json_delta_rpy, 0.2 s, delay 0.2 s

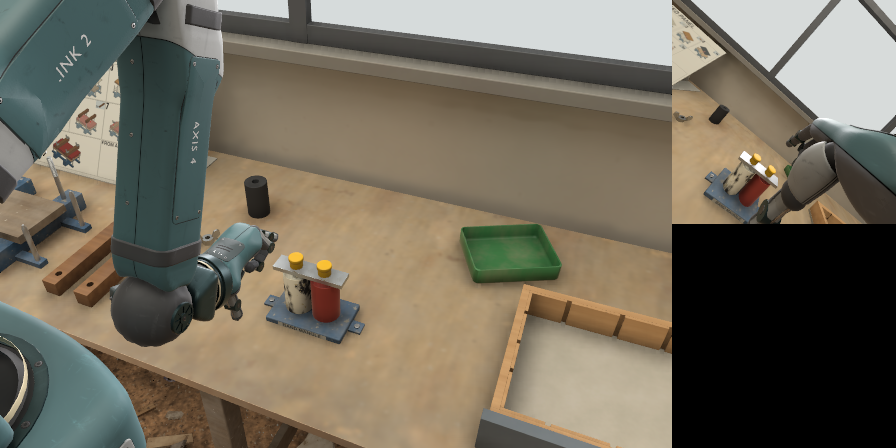R 452 30 204, 48 4 -88, 88 0 48, 72, tips 15 -12 123, 16 105 124, 6 44 78. Camera -24 -341 737, 71 36 -61, 44 -90 -2

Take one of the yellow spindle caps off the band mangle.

{"arm": {"position": {"x": 12.3, "y": 3.7, "z": 5.8}, "rotation": {"roll": -6.0, "pitch": 0.5, "yaw": 3.6}, "grip": 0.58, "thumb": {"thumb_x": 0.1, "thumb_y": 0.3, "thumb_z": 0.6}}}
